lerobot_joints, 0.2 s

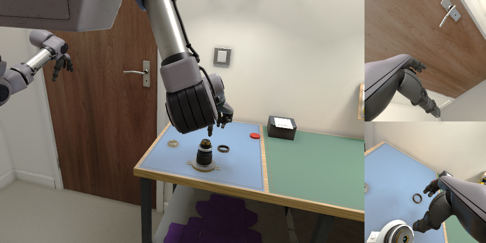R joints -33 27 119 -1 -53 40, 316 -396 135, 0 0 -100, 95 -31 0, 79, tips 15 0 124, 25 94 125, 5 94 126, -11 40 65, -27 38 59. L joints -13 8 128 -11 -68 2, 419 353 252, 17 30 -94, -98 -2 -18, 96, tips 15 12 123, 26 -105 124, 5 -106 125, -16 -106 122, -40 -102 103. Torso joints 699. Base. Camera -575 -470 544, 89 21 -40, 25 -97 5
{"right_j1.pos": -33.1, "right_j2.pos": 26.7, "right_j3.pos": 119.3, "right_j4.pos": -0.6, "right_j5.pos": -52.9, "right_j6.pos": 39.7, "right_grip.pos": 82, "right_thumb_x.pos": 15.0, "right_thumb_y.pos": 0.1, "right_thumb_z.pos": 124.3, "right_index_x.pos": 24.8, "right_index_y.pos": 93.8, "right_index_z.pos": 125.5, "right_middle_x.pos": 5.0, "right_middle_y.pos": 93.9, "right_middle_z.pos": 125.5, "right_ring_x.pos": -11.4, "right_ring_y.pos": 40.4, "right_ring_z.pos": 65.2, "right_little_x.pos": -27.1, "right_little_y.pos": 37.8, "right_little_z.pos": 58.7, "left_j1.pos": -13.1, "left_j2.pos": 8.0, "left_j3.pos": 127.5, "left_j4.pos": -11.4, "left_j5.pos": -67.9, "left_j6.pos": 1.6, "left_grip.pos": 100, "left_thumb_x.pos": 15.0, "left_thumb_y.pos": 12.0, "left_thumb_z.pos": 123.1, "left_index_x.pos": 25.9, "left_index_y.pos": -105.4, "left_index_z.pos": 124.4, "left_middle_x.pos": 5.0, "left_middle_y.pos": -106.2, "left_middle_z.pos": 125.3, "left_ring_x.pos": -16.1, "left_ring_y.pos": -106.3, "left_ring_z.pos": 121.7, "left_little_x.pos": -39.7, "left_little_y.pos": -102.0, "left_little_z.pos": 103.2, "t1.pos": 698.8, "forward.pos": 0.0, "left.pos": 0.0, "turn_left.pos": 0.0}

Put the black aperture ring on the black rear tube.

{"right_j1.pos": -23.0, "right_j2.pos": 25.9, "right_j3.pos": 110.2, "right_j4.pos": 3.3, "right_j5.pos": -53.2, "right_j6.pos": 35.1, "right_grip.pos": 82, "right_thumb_x.pos": 15.0, "right_thumb_y.pos": 0.6, "right_thumb_z.pos": 124.3, "right_index_x.pos": 24.8, "right_index_y.pos": 93.4, "right_index_z.pos": 125.4, "right_middle_x.pos": 5.0, "right_middle_y.pos": 93.7, "right_middle_z.pos": 125.5, "right_ring_x.pos": -11.5, "right_ring_y.pos": 40.5, "right_ring_z.pos": 65.4, "right_little_x.pos": -27.3, "right_little_y.pos": 37.7, "right_little_z.pos": 59.4, "left_j1.pos": -13.1, "left_j2.pos": 8.1, "left_j3.pos": 127.5, "left_j4.pos": -11.3, "left_j5.pos": -68.0, "left_j6.pos": 1.7, "left_grip.pos": 100, "left_thumb_x.pos": 15.0, "left_thumb_y.pos": 12.0, "left_thumb_z.pos": 123.1, "left_index_x.pos": 25.9, "left_index_y.pos": -105.4, "left_index_z.pos": 124.4, "left_middle_x.pos": 5.0, "left_middle_y.pos": -106.2, "left_middle_z.pos": 125.3, "left_ring_x.pos": -16.1, "left_ring_y.pos": -106.3, "left_ring_z.pos": 121.7, "left_little_x.pos": -39.7, "left_little_y.pos": -102.0, "left_little_z.pos": 103.2, "t1.pos": 698.8, "forward.pos": 0.0, "left.pos": 0.0, "turn_left.pos": 0.0}
